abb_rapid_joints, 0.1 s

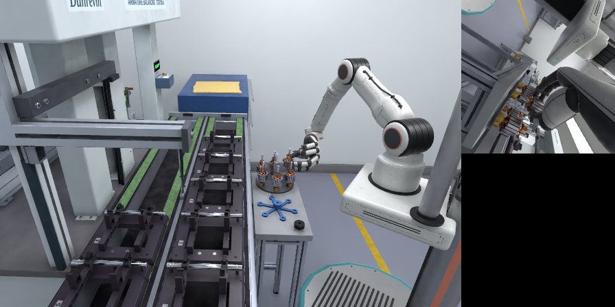R joints 36 58 96 -88 -134 -21, 472 -27 867, 40 91 -7, -91 40 0, 38, tips 22 37 176, 34 97 178, 9 97 178, -14 61 79, -31 60 72. Torso joints 523. Base. Camera -21 1088 1494, 54 -72 -44, -80 -60 1
MoveAbsJ [36.0,58.3,96.4,-87.7,-133.9,-21.0], vmax, fine, tool0;
g_MoveTo 38.2;
Set_thumb [22.0,37.4,176.1];
Set_index [33.5,96.9,177.7];
Set_middle [8.7,96.9,178.2];
Set_ring [-14.2,61.4,79.1];
Set_little [-31.3,59.8,72.3];
Set_torso [523.2];
Set_base [0.0,0.0,0.0];

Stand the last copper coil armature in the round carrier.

MoveAbsJ [35.7,58.3,96.5,-88.1,-133.0,-21.4], vmax, fine, tool0;
g_MoveTo 23.2;
Set_thumb [23.1,69.5,165.8];
Set_index [31.6,80.4,173.4];
Set_middle [8.0,78.9,171.7];
Set_ring [-14.4,61.9,78.7];
Set_little [-30.5,59.2,72.7];
Set_base [0.1,-0.1,0.0];
